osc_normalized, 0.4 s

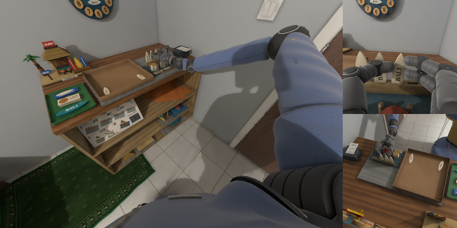R 1097 -128 110, 88 48 0, 48 -88 0, 17, tips 0 -22 159, 15 16 160, -15 20 161. Base. Camera 133 -24 456, 65 -15 -74, -23 -97 0

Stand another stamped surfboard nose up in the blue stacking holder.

[-0.009, 0.008, -0.010, -0.025, -0.005, 0.006, 0.97, 0.000, 0.000, 0.000, 0.000, 0.000, 0.000, 0.000, 0.000, 0.000, 0.000, 0.000, 0.000]
